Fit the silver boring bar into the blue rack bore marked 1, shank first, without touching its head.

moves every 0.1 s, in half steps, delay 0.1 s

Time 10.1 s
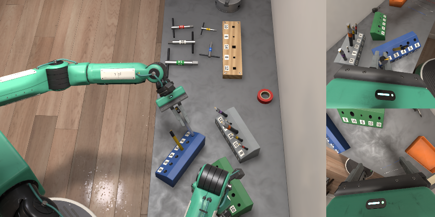C557 R519835377500600500567500426110e479817302 L505860467549555432413528460011e384837508

L502508497
L502508497
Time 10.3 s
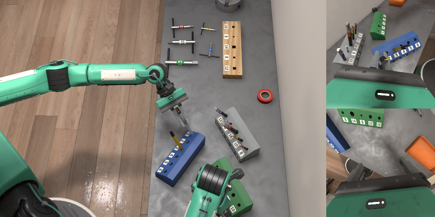C557 R519834377500600500567500426110e479817302 L505862467549555432413528460011e385838507

L501506498
L501506498
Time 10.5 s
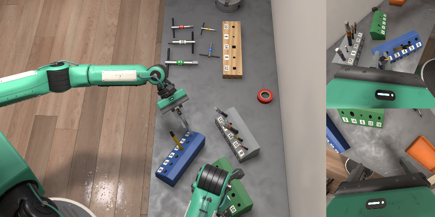C557 R519835377500600500567500426110e479817302 L506863466549555432413528460011e385838507

L502506497
L502508497
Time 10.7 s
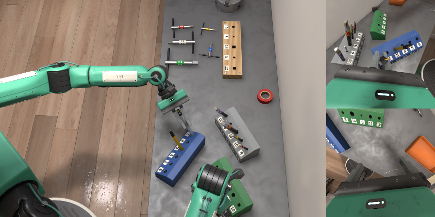C557 R519834377500600500567500426110e479817302 L506864466549555432413528460011e386838506

L502508497
L501506498
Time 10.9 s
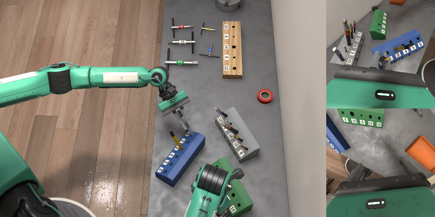C557 R519834377500600500567500426110e479817302 L507865466549555432413528460011e386838505

L501506498
L502506497
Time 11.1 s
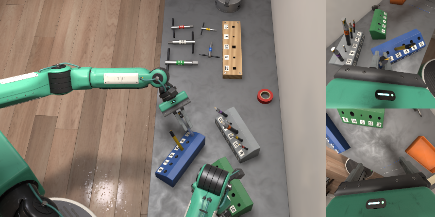C557 R519834377500600500567500426110e479817302 L507866465549555432413528460011e387839504

L502508497
L502508497
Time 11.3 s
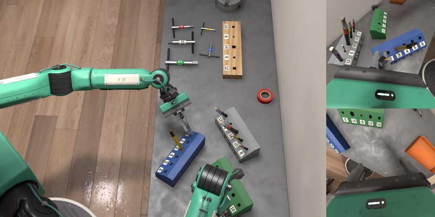C557 R519834377500600500567500426110e479817302 L508867465549555432413528460011e387839504

L502508497
L501506498
